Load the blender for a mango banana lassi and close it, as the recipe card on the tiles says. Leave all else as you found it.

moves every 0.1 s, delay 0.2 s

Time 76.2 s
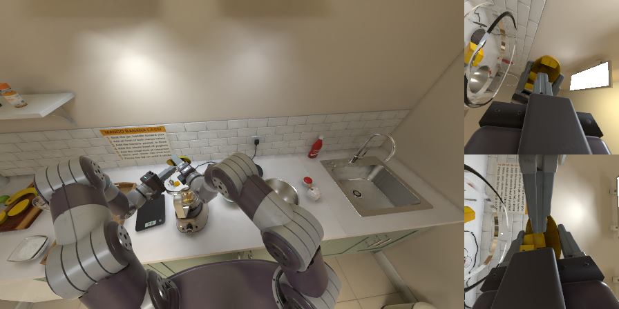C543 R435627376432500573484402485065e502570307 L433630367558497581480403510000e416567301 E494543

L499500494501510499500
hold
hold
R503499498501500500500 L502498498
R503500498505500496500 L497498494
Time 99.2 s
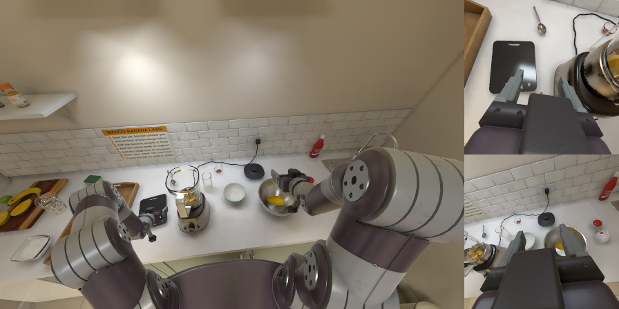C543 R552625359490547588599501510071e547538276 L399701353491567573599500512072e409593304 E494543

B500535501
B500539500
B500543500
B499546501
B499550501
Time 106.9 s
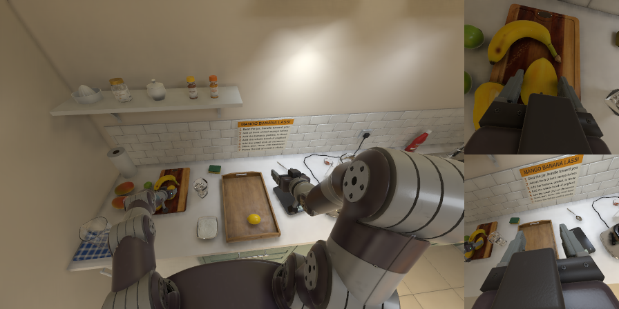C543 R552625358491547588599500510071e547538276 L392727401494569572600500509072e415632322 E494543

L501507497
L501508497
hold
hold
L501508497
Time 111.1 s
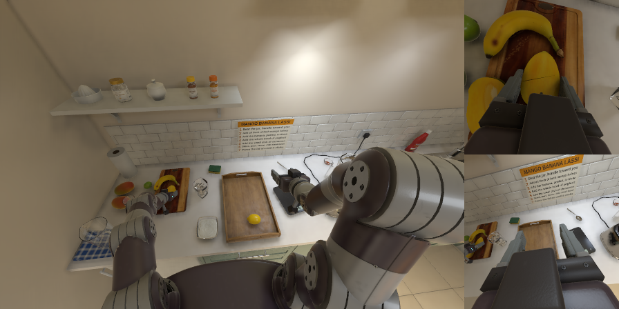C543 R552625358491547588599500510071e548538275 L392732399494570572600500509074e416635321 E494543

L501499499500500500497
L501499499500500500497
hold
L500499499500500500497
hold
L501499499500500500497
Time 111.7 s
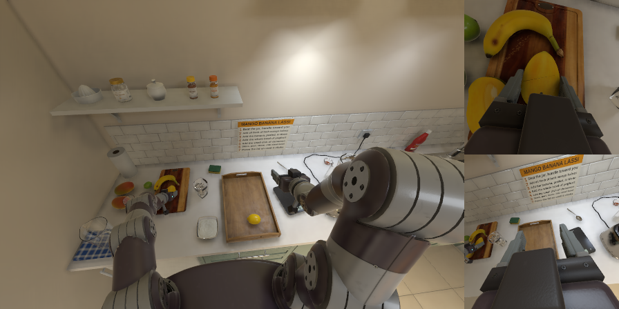C543 R552625358491547588599500510071e548538275 L393732399494570572600500509072e416635321 E494543

hold
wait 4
L501488498
L501476496
L501464494
L502457491500501500500
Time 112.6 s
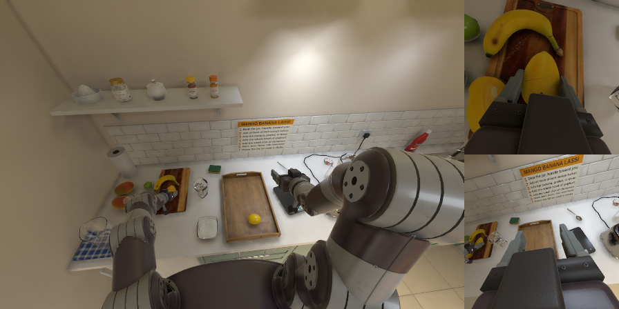C543 R552625358491547588599500510071e548538275 L393730399494570571600499509072e416633321 E494543

L503452490500505500500
L503452489500510500500
L504451488500512500500
L504452486500511500500
L505452485500511500497
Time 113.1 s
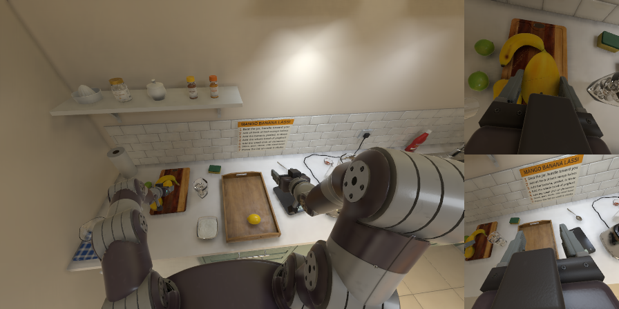C543 R552625358491547588599500510071e548538275 L394708394499570572600500502072e413609320 E494543

L506452484500512500500
L507453483500511500500
L506452482501511500500
L507452481500511499500
L507453481500510499500
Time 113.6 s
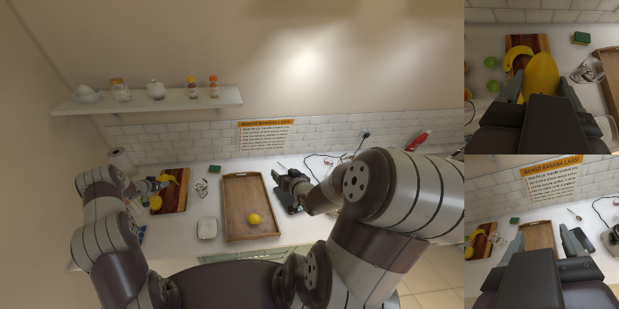C543 R552625358491547588599500510071e548538275 L396682386513570571598500482071e411584313 E494543

L508454481500510500500
L508453480500510500500
L508454480500510500500
L508454480500510500500
L509453479500509499500
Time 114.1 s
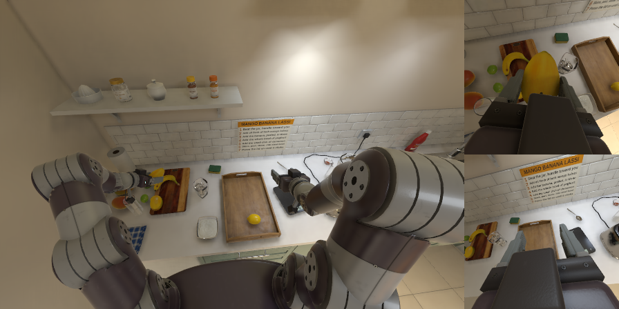C543 R552625358491547588599500510071e548538276 L400658376526569567593500464071e413565301 E494543

L508456480500509499500
L505473487500506500500
L502490496
hold
hold
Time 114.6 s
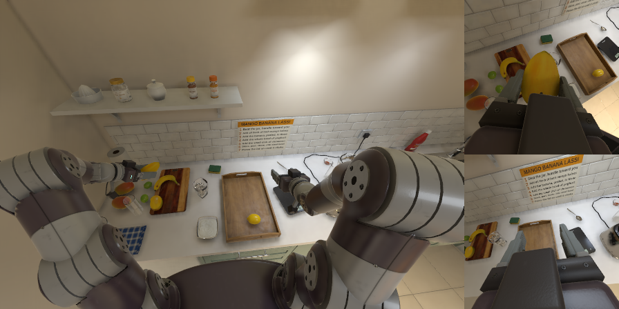C542 R552625359491547588599500510071e548538276 L404636367536570562587500450071e418552291 E494543

hold
L501498498
B500499500
B500496500
B500491500
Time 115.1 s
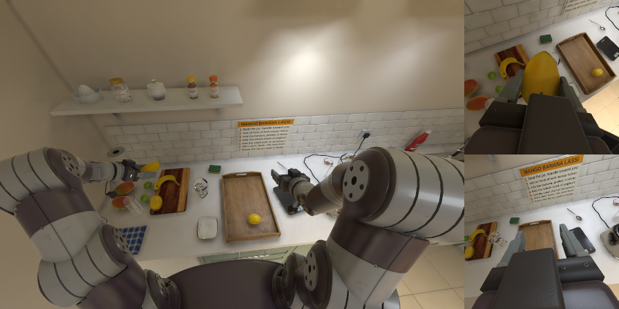C543 R552625359491547588599500510071e548538276 L404636367536570562587500450072e419552290 E494543

B500486500
B500482500
B500477500
B500473500
B500469500
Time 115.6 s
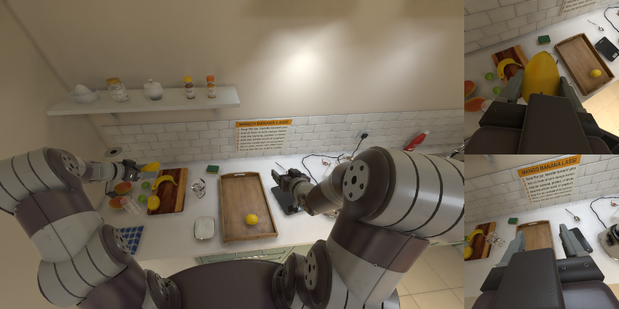C543 R553625359491547588599500510071e549538276 L404636367536569562587500450072e420552291 E494543

B500464500
B500460500
B500456500
B500452499
B500449499
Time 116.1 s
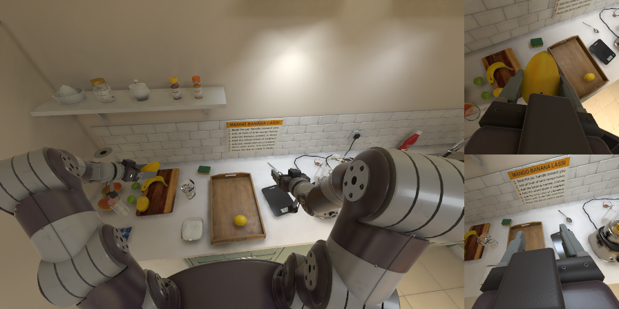C543 R553625359491547588599500510071e549538276 L404636367536569562587500450072e419552291 E494543

B500446500
B500442500
B500439500
B500437500
B500436500
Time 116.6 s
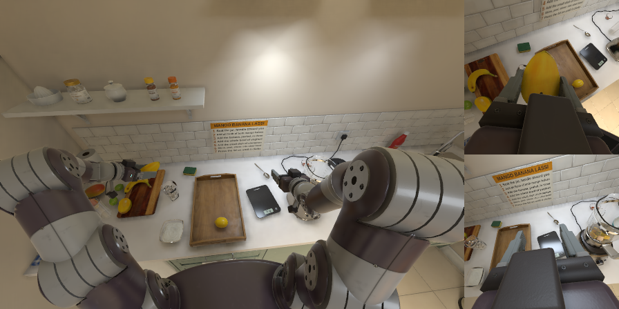C543 R553625359491547588599500510071e548538276 L404636367536569562587500450072e419552290 E494543

B500433500
B500431500
B500429499
B500427499
B500427500
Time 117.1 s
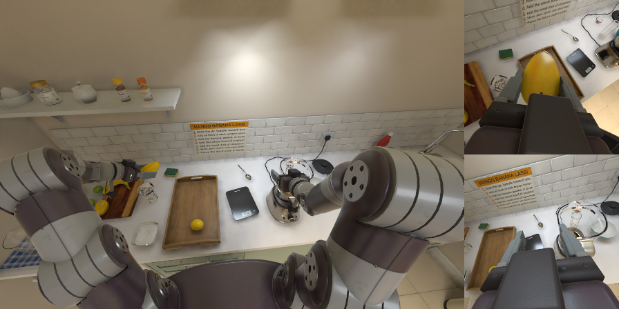C543 R552625359491547588599500510071e548538276 L404636367536569562587500450072e419552291 E494543

B500427500
B500426500
B500426500
B500425500
B500427500
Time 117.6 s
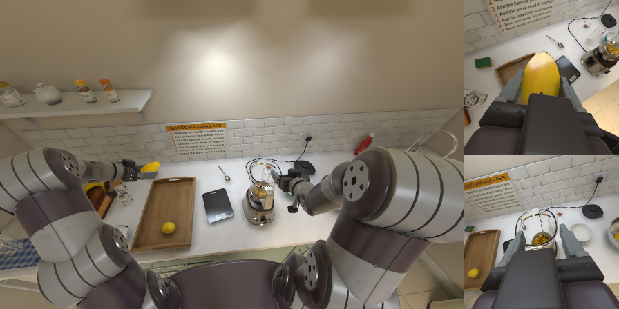C543 R552625359491547588599500510071e547538276 L404636367536570562587500450072e418552290 E494543

B500428499
B500428499
B500430500
B500432500
B500434500
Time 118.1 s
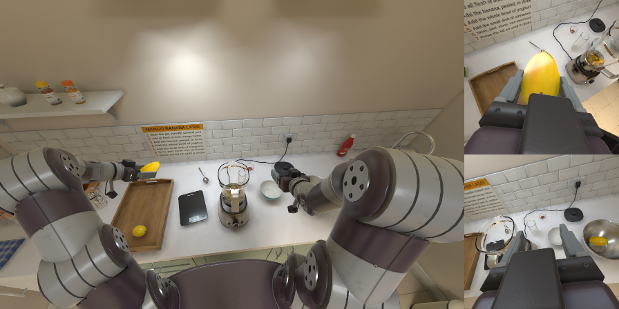C543 R552625359491547588599500510071e547538276 L404636367536570562587500450072e418552290 E494543

B500435500
B500438500
B500441500
B500443500
B500447499
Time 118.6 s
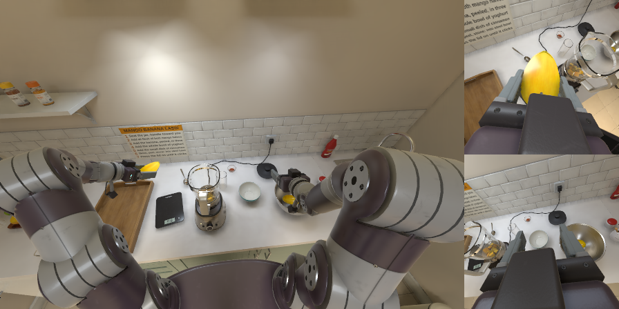C543 R552625359491547588599500510071e547538276 L404636367536570562587500450072e418552290 E494543

B500451499
B501454500
B501458500
B500462500
B500466500
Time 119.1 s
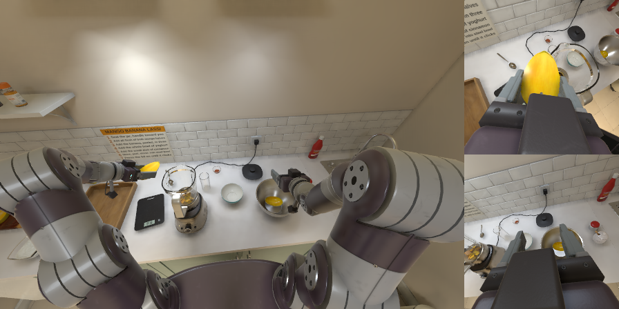C543 R552625359491547588599500510071e547538276 L403636367536570562587500450072e418552291 E494543

B500470500
B500474500
B500479500
B500484500
B500488500
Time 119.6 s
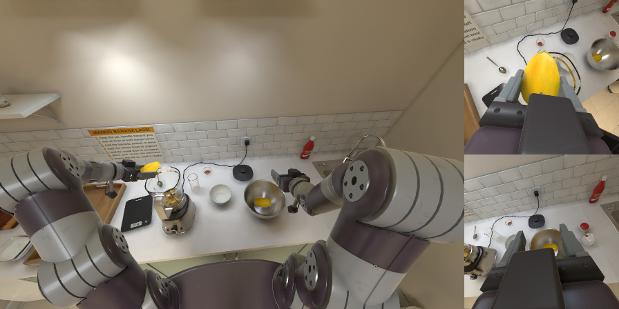C543 R552625359491547588599500510071e547538276 L403636367536570562587500450072e418552290 E494543

B500493500
hold
hold
L499499498501501501500
L503499499503505505500
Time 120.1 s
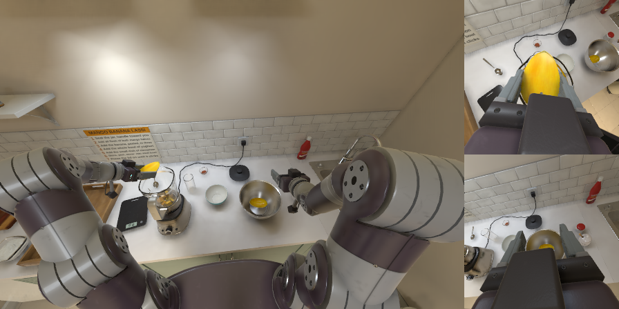C543 R552625359491547588599501510071e547538276 L403636367536570562587500450072e418552290 E494543

L507499499506510509500
L509499499507513511500
L509498499507513511500
L508498500507513511500
L506499500507512511500
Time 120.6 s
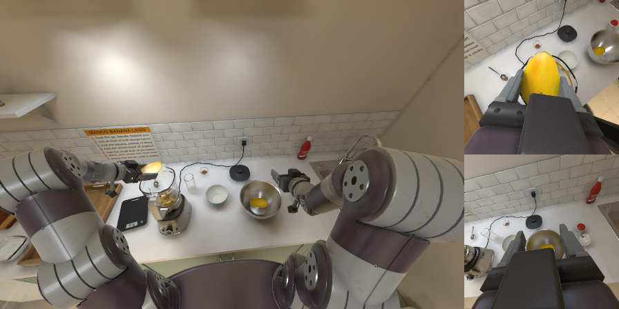C543 R552625359491547588599500510071e548538276 L406637367536569563579514440072e419552290 E494543

L503499500509512510500
L501498500510511510500
L499497501511511510500
L499497501511511509500
L500497501511511509500
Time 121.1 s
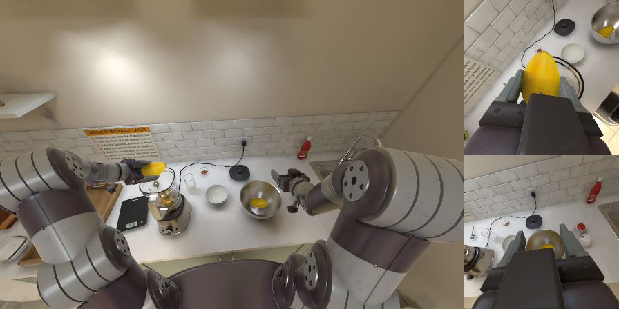C543 R552625359491547588599500510071e548538276 L408636368537567565558539428072e420552290 E494543

L500497501511511509500
L500497501512511509500
L499497501512510509500
L500497501513509508500
L500496501515508507500
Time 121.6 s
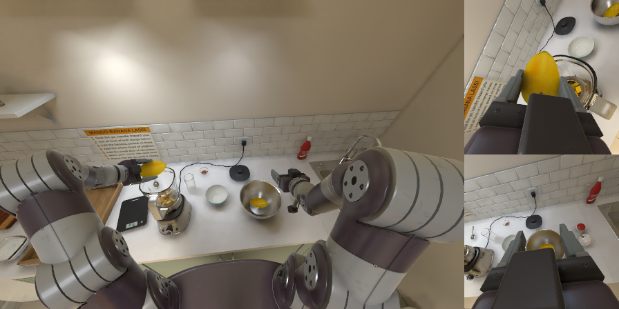C543 R552625359491547588599500510071e548538276 L407636369540559570533562429072e418554291 E494543

L500496501515507507500
L500497501515507507500
L501497500516507507500
L501497500515507507500
L500496500516506507500
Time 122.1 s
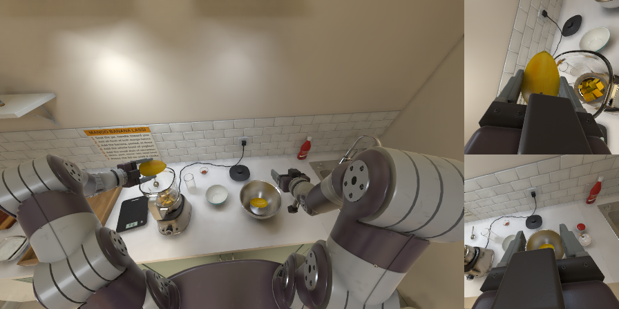C543 R552625359491547588599500510071e548538276 L407634371544543579510585448071e414559292 E494543

L500496500517505506500
L500496500517504505500
L501497500517504505500
L501497499515503508500
L500498499513503511500
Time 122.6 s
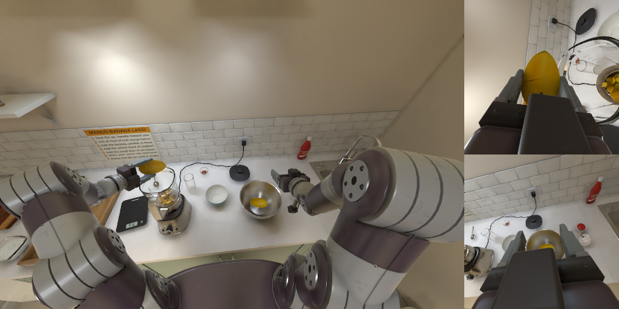C543 R552625359491547588599500510071e548538276 L407633372548523584495597476072e409566294 E494543

L501499499512503513500
L501499498511503514500
L501499498510503515500
L501499498510503515500
L502500498511502514500
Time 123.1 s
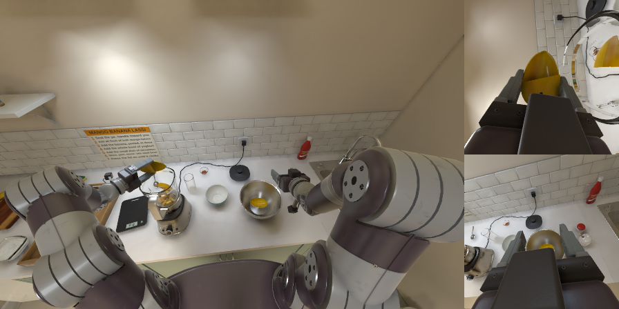C543 R552625359491547588599500510071e548538276 L406633372549514586471596501072e408569294 E494543

L502500498511502514500
L502500498511502514500
L502501497511502514500
L502501497512502514500
L503501497512502514500
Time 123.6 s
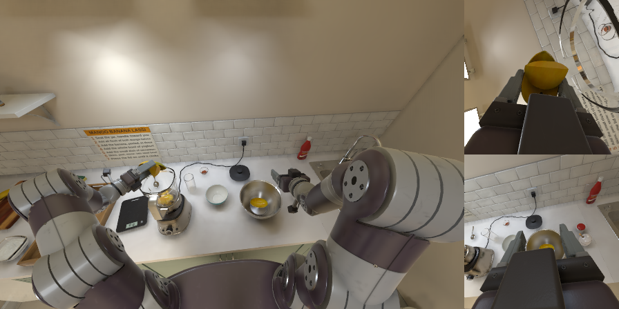C543 R552625359491547588599500510071e548538276 L407633371549511586449584519072e408570294 E494543

L503502497511501514500
L503502497511501514500
L503501497512502514500
L503501496512501513500
L503501496512501513500
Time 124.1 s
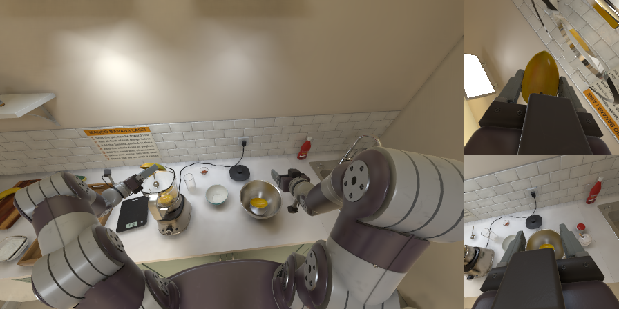C543 R552625359491547588599500510071e548538276 L408634371549506587429560536072e407573295 E494543

L503501496511501513500
L502500497507500508500
hold
hold
L508493500497505505500
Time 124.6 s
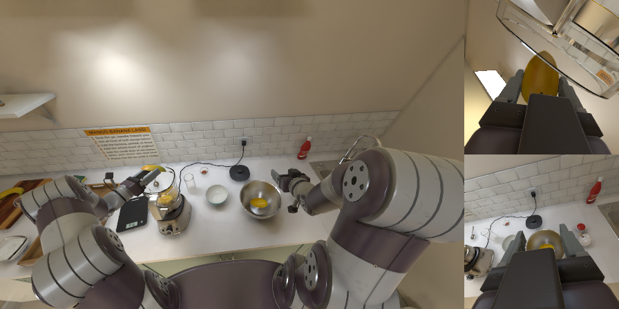C543 R552625359491547588599500510071e548538276 L409635369550500587419535547072e406577295 E494543

L516488501493510510500
L532490504492512510500
L547495507493512509500
L554502509493511509500
L554507509493510509500
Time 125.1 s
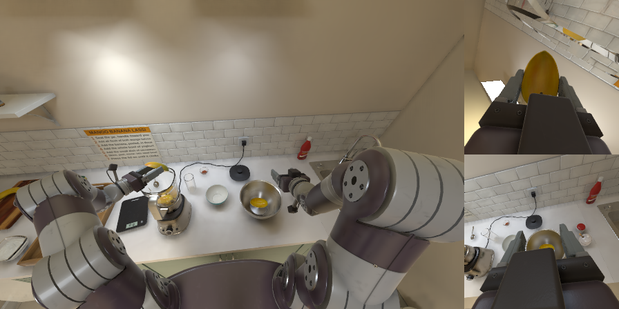C543 R552625359491547588599500510071e548538276 L419632371561514578422529555072e414568296 E494543

L553510508493510508500
L552513507493509508500
L551515505494508508500
L551516504494508508500
L551516504494508507500
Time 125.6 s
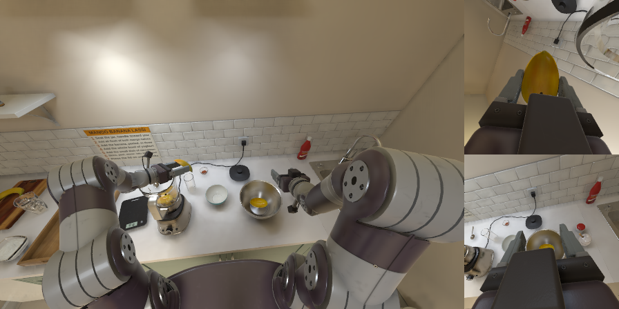C543 R552625359491547588599500510071e548538276 L447638377570534563429525565072e428565301 E494543

L551517503495508507500
L551517502495507507500
L550517502495506508500
L550518501496506508500
L550518500497506507500
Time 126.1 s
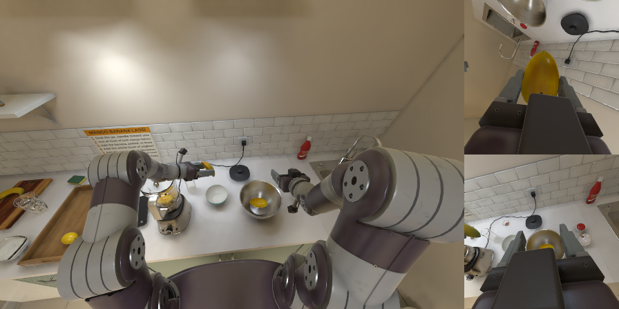C543 R552625359491547588599500510071e547538276 L472647379572548549435524572072e439566306 E494543

L549518500497505507500
L549519499497505507500
L549519498497505507500
L549519498498504507500
L548520497499503507500
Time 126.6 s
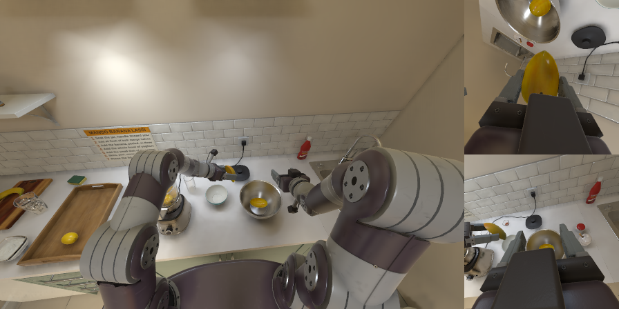C543 R552625358491547588599500510071e547538275 L502659381569563536441520578072e459572313 E494543

L547522496500503507500
L547523495500504507500
L546524495501504507500
L543528495502503507500
L539533495502503508500
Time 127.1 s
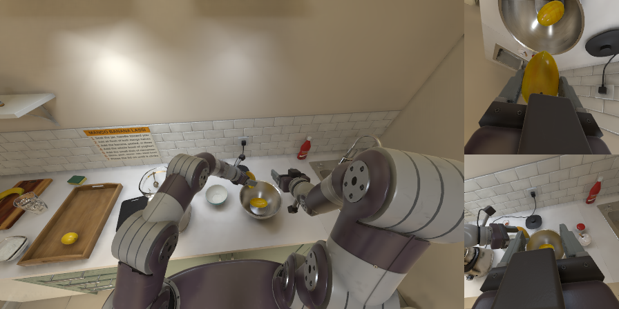C543 R552625358491547588599500510071e547538275 L526670380562572530444514582072e473579316 E494543

L528540496503503509500
L516545497503502509500
L506545498502501506500
L501542498
L498540499
